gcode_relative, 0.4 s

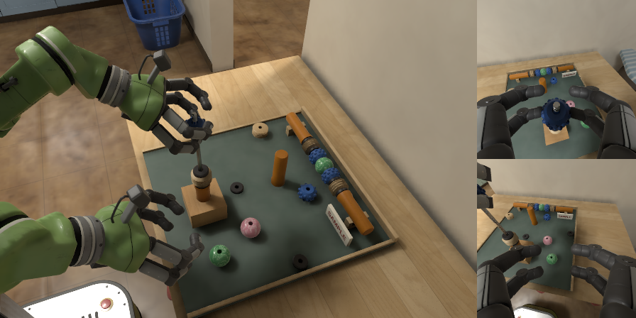R 431 -162 219, 78 16 -60, 20 -98 0, 40, tips 18 -28 131, 18 28 130, -18 28 130, -18 -28 130. L 517 -5 277, 80 -21 -56, -25 -97 0, 32, tips 18 24 131, 18 -24 130, -18 -26 131, -18 26 131. Base. Camera 402 -460 731, 23 61 -76, 94 -35 1

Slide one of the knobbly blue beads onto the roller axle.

T1 G91 G1 X0.0 Y0.0 Z0.0 A0.0 B0.0 C0.0 S39.6
T2 G91 G1 X-0.8 Y-0.4 Z-69.9 A0.0 B0.0 C0.0 S32.2
T2 M100 (middle) 0.0 1.1 -1.0
T2 M100 (ring) 0.0 0.0 -1.0
